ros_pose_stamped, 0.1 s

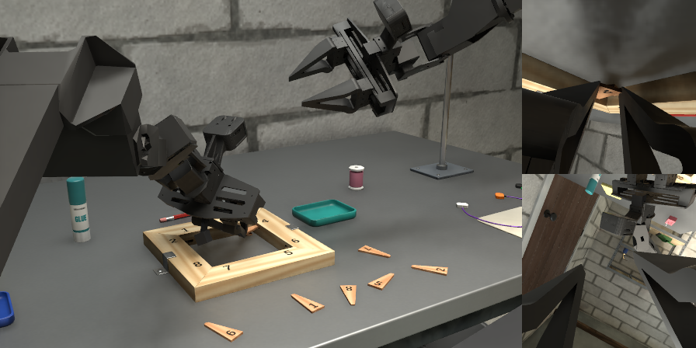R 511 -119 225, 38 89 -25, -75 13 -65, 45. L 560 -36 23, 25 -66 -70, 94 35 1, 19. Camera -74 403 333, 76 -58 -28, -61 -79 -2
right_pose: {position: {x: 0.5106, y: -0.1188, z: 0.2252}, orientation: {x: -0.645, y: 0.458, z: 0.130, w: 0.598}}
right_gripper: {position: 0.0446}
left_pose: {position: {x: 0.5605, y: -0.0355, z: 0.0234}, orientation: {x: 0.529, y: 0.756, z: -0.216, w: 0.319}}
left_gripper: {position: 0.0186}

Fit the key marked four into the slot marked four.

right_pose: {position: {x: 0.5107, y: -0.1187, z: 0.2252}, orientation: {x: -0.645, y: 0.457, z: 0.130, w: 0.598}}
left_pose: {position: {x: 0.5602, y: -0.0363, z: 0.0234}, orientation: {x: 0.530, y: 0.756, z: -0.215, w: 0.319}}
left_gripper: {position: 0.0138}
